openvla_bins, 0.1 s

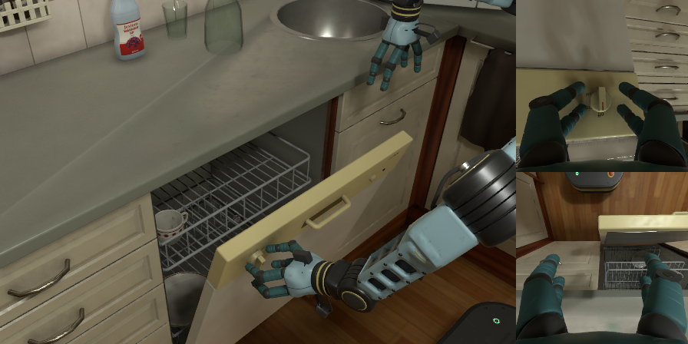R 315 -227 1244, -1 80 60, -73 41 -55, 112, tips 19 -66 131, 19 66 131, -19 66 131, -19 -66 131. L 13 182 1042, -73 -2 69, -61 47 -63, 45, tips 19 30 131, 19 -31 131, -19 -30 131, -19 31 131. Camera 1524, 1 -80 -60

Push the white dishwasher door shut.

128 128 129 128 128 128 255 128 128 128 128 128 128 128 128 128 128 128 128 115 115 136 135 126 136 103 128 128 128 128 128 128 128 128 128 128 128 128
